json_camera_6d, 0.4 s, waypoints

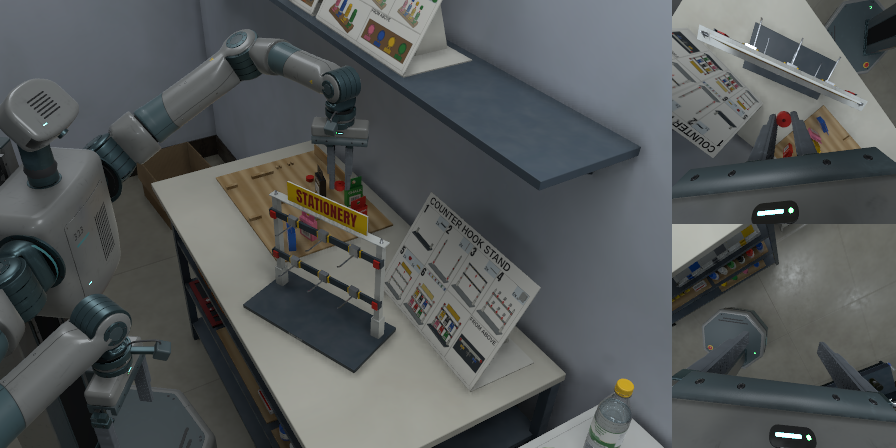R -359 357 1169, 0 80 60, -12 59 -80, 128. L 10 -99 1609, -1 80 60, -99 -7 9, 26. Base. Camera 1999, 0 -80 -60
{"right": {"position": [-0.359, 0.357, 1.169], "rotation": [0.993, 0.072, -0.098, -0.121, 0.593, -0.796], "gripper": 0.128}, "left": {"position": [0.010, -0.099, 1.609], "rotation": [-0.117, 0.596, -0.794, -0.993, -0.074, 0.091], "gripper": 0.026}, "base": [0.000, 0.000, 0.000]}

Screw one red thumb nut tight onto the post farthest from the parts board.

{"right": {"position": [-0.359, 0.358, 1.169], "rotation": [0.993, 0.071, -0.098, -0.121, 0.594, -0.795], "gripper": 0.128}, "left": {"position": [0.092, -0.043, 1.459], "rotation": [0.110, 0.599, -0.793, -0.994, 0.067, -0.087], "gripper": 0.001}, "base": [0.000, 0.000, 0.000]}
